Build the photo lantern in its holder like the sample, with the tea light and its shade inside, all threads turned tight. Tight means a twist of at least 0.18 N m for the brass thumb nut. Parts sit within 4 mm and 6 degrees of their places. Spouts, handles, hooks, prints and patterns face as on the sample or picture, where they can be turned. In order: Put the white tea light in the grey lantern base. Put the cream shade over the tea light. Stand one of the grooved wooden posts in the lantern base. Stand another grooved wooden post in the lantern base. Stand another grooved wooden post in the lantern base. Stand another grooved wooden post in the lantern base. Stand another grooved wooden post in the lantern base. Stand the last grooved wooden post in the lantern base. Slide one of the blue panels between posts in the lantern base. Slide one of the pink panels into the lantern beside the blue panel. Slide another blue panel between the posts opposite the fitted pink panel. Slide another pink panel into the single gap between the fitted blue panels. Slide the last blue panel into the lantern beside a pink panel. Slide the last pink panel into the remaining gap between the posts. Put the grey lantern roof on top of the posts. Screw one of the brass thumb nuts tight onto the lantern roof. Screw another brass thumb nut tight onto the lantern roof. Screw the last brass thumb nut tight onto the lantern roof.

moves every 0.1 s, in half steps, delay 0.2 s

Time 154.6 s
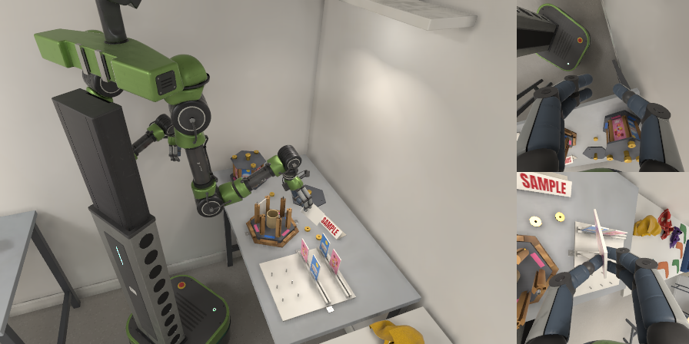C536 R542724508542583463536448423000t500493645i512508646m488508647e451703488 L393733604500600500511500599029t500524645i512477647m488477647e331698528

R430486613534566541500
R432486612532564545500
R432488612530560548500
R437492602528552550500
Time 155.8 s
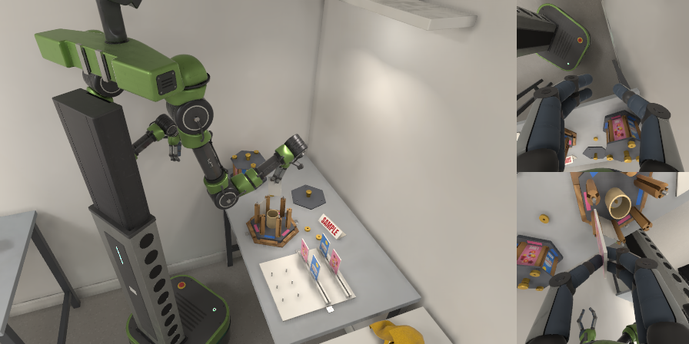C536 R515726549461592497484490402000t500493645i512508646m488508647e462700495 L393733604500600500511500599029t500524645i512477647m488477647e331698528

hold
Ri500482491m500481490
hold
hold
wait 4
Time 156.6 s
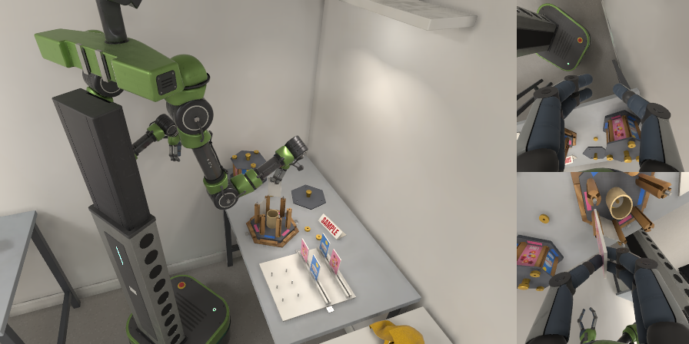C536 R515726549462592497484490402000t500493645i512508646m488508647e462700495 L393733604500600500511500599029t500524645i512477647m488477647e331698528

hold
R498500498
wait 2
R500500498500498500500
R502502498498496500500
R504504498
R506504497498494502500
R506506495498494502500
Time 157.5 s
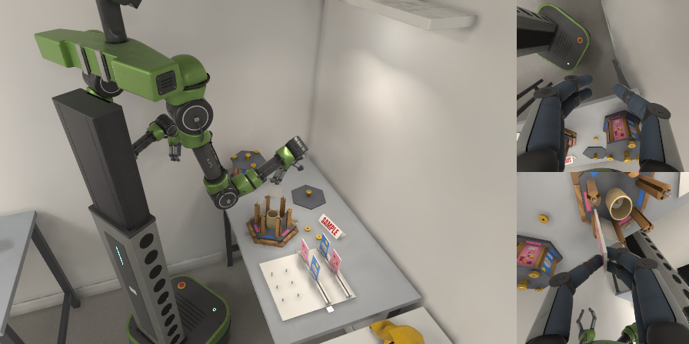C536 R516727549462592496486489402000t500493645i512508646m488508647e462700496 L393733604500600500511500599029t500524645i512477647m488477647e331698528

R506506495
R504508496498498500500
R500508498
R498510498
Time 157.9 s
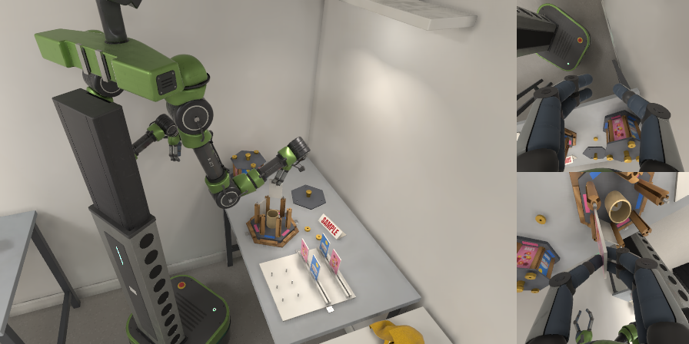C536 R517728549461592494488488401000t500493645i512508646m488508647e464700496 L393733604500600500511500599029t500524645i512477647m488477647e331698528

R498510500
hold
hold
R498500498
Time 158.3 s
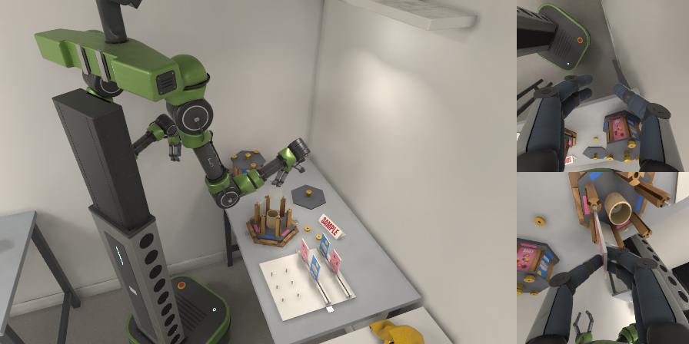C536 R517730549461592493488488401000t500493645i512508646m488508647e464700496 L393733604500600500511500599029t500524645i512477647m488477647e331698528

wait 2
R498514498
R498532498
R498558500
R498576500
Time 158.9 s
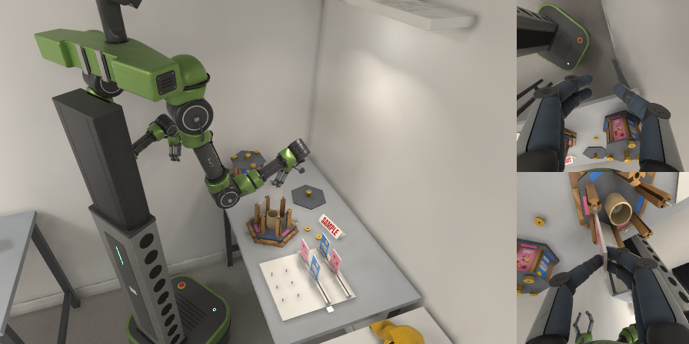C536 R517731548461592493488488401000t500493645i512508646m488508647e463700496 L393733604500600500511500599029t500524645i512477647m488477647e331698528

R498588500
R498592498
R496582498
R496570498
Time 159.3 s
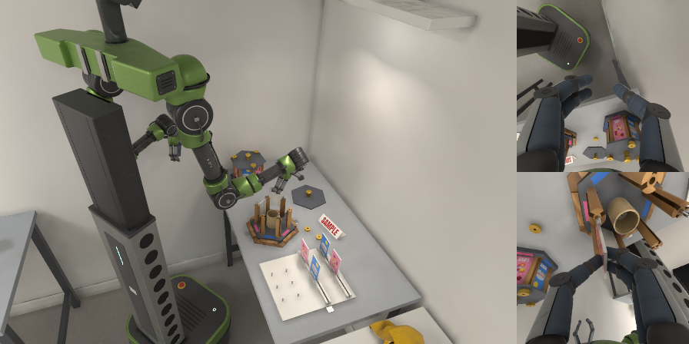C536 R517744549460592493488488401000t500493645i512508646m488508647e461701495 L393733604500600500511500599029t500524645i512477647m488477647e331698528

R498546498
R498526498t500518491
hold
hold
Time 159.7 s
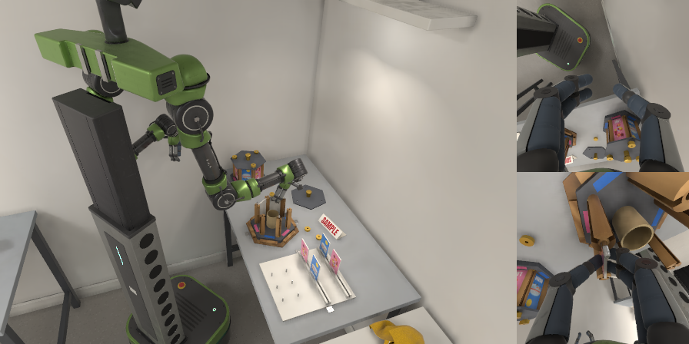C536 R517756549460592493489488401000t500493645i512508646m488508647e461701495 L393733604500600500511500599029t500524645i512477647m488477647e331698528

R500500498500498498500
hold
hold
hold
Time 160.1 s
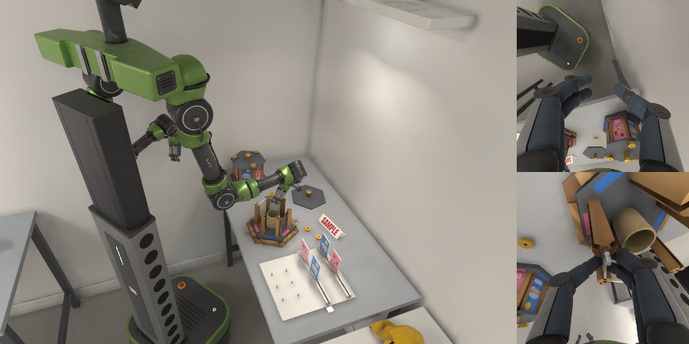C536 R517756549461592493489488401000t500493645i512508646m488508647e460701495 L393733604500600500511500599029t500524645i512477647m488477647e331698528

R498500500t500522488i500479489m500478488
Rt500523487i500478488m500477487
R498500500500498500500
Rt500517491i500483492m500482491
R500500500t500506498i500494498m500494498
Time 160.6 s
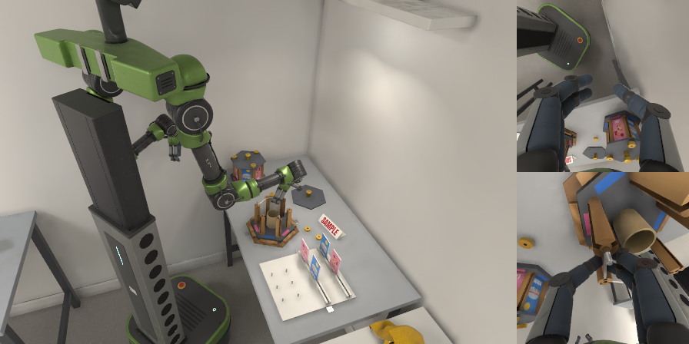C536 R517756549461592493489488401000t500493645i512508646m488508646e461701495 L393733604500600500511500599029t500524645i512477647m488477647e331698528

R498498502t500499500i500501500m500501500
Rt500498500i500502500m500502500
R498500500t500497500i500503500m500503500
Rt500496500i500503500m500504500
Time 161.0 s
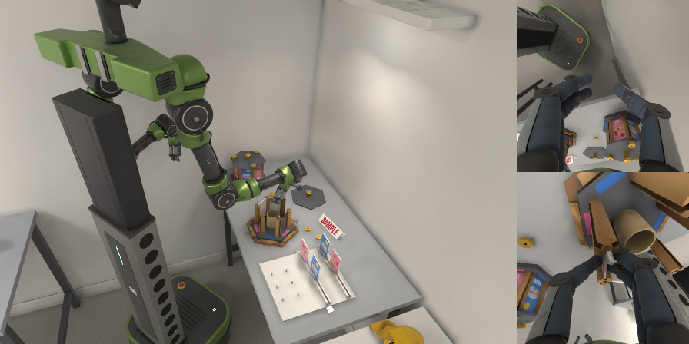C536 R517756549461592492490488401002t500491645i512511647m488510647e461701495 L393733604500600500511500599029t500524645i512477647m488477647e331698528

R498498498t500492500i500506500m500506500
R498490496500502500500t500494500
R497480494i500503500
R501462490500504500500
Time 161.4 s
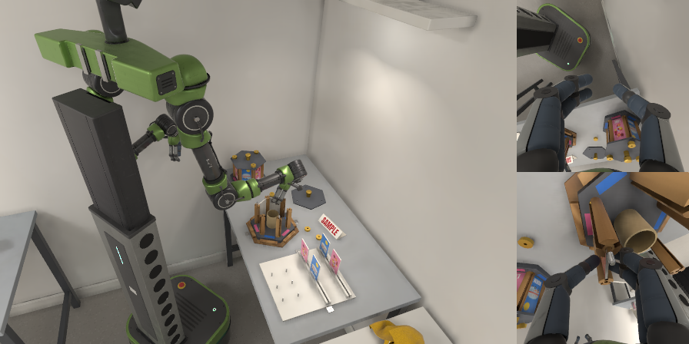C536 R517756549461592492490488401013t500485645i512515647m488515647e461701495 L393733604500600500511500599029t500524645i512477647m488477647e331698528

R507446483502508498500t500497500i500502500m500502500
R519438464501518494500m500502500
R535442441501530488500
R552460411499544484500
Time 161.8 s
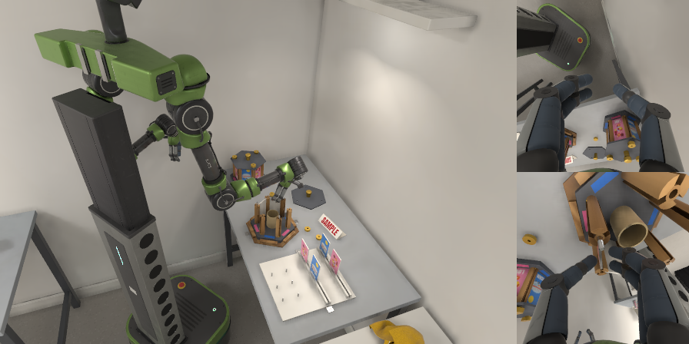C536 R518749547462592495485488402018t500482645i512517647m488517647e460701494 L393733604500600500511500599029t500524645i512477647m488477647e331698528

R567482388496556480500
R575502375494562478500
R579512371492564479500
R581516370488564479500
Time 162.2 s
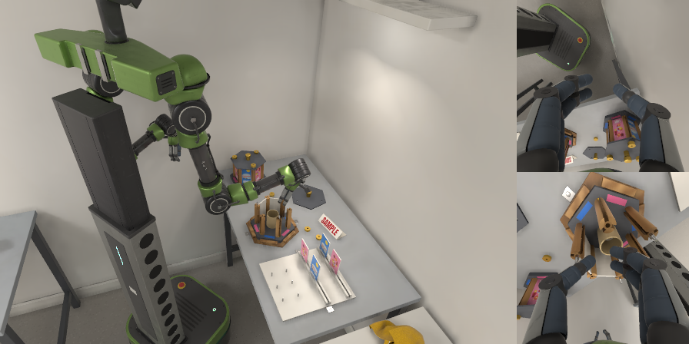C536 R529744530472596504455491411020t500481645i512518647m488518647e455702489 L393733604500600500511500599029t500524645i512477647m488477647e331698528

R581518370486564479500
R581518370484564481500
R579520373482564481500
R574518381482560483500
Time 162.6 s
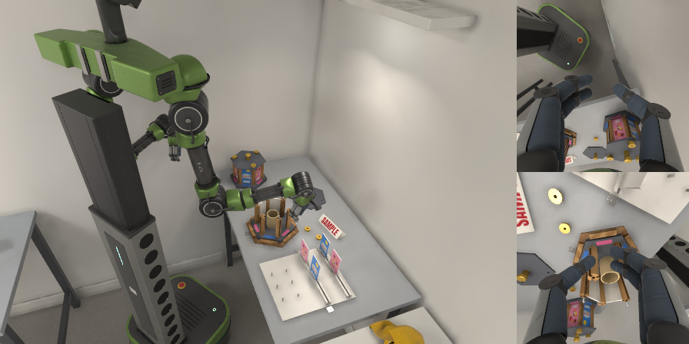C536 R543747508485599506425492435020t500481645i512518647m488518647e453702486 L393733604500600500511500599029t500524645i512477647m488477647e331698528

R565516396483552485500
R548510424487538491500
R530506451491524493500
R514502477496512496500
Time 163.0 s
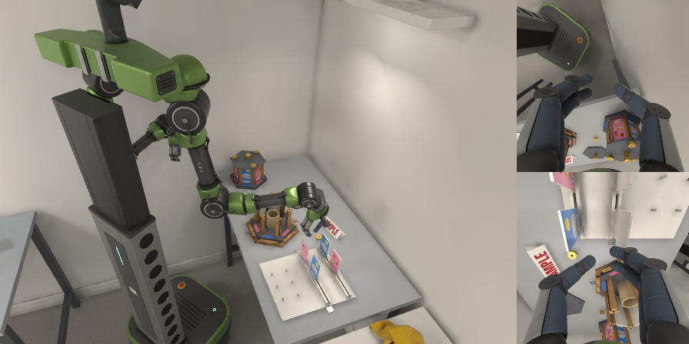C536 R555750490493600500408494462020t500481645i512518647m488518647e457702485 L393733604500600500511500599029t500524645i512477647m488477647e331698528

hold
hold
hold
hold
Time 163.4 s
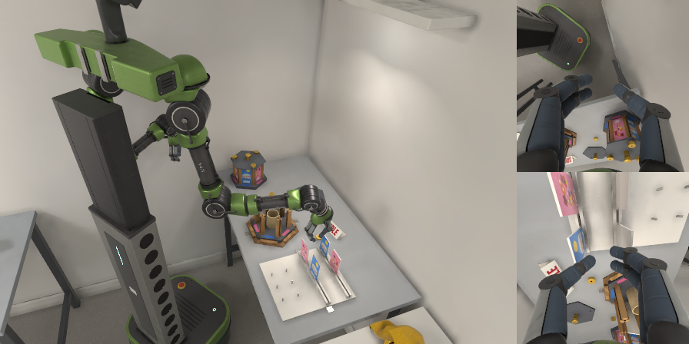C536 R557750487495600499406495467020t500481645i512518647m488518647e458702485 L393733604500600500511500599029t500524645i512477647m488477647e331698528

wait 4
R512500503498500500500
R527502508498502502500
R547504514496502504500
R558508519497502506500
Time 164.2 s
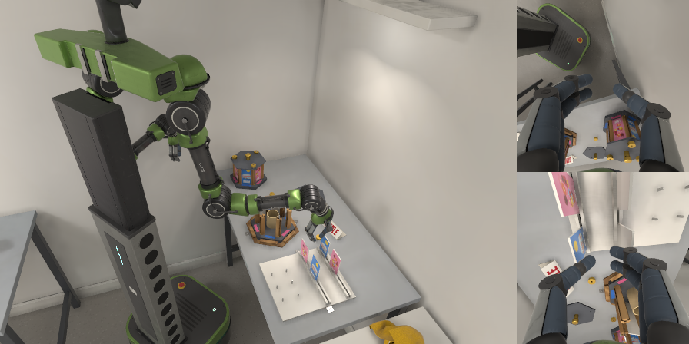C536 R559751487494600498406494467020t500481645i512518647m488518647e460701485 L393733604500600500511500599029t500524645i512477647m488477647e331698528

R552520518497500506500
R537530513
R519536506
R506534501
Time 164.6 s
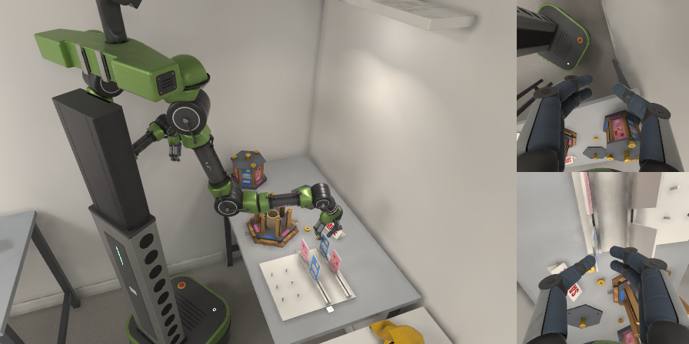C536 R568754490490599496406490468020t500481645i512518647m488518647e470699485 L393733604500600500511500599029t500524645i512477647m488477647e331698528

R498522498
hold
hold
Rt500504500i500495500m500495500
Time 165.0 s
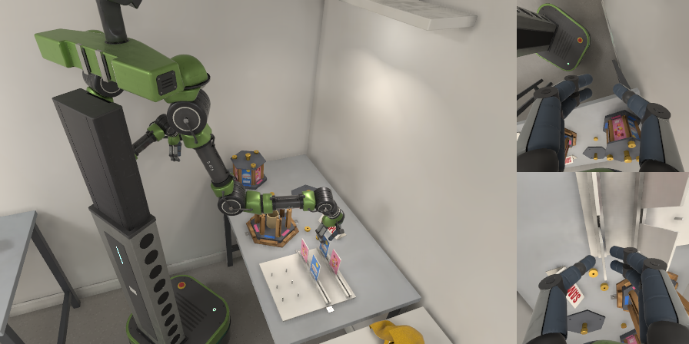C536 R569759490490599496406490468020t500481645i512518647m488518647e471698486 L393733604500600500511500599029t500524645i512477647m488477647e331698528

Rt500505500i500494500m500494500
R498500500
Rt500505500i500494500m500494500
Rt500505500i500494500m500494500
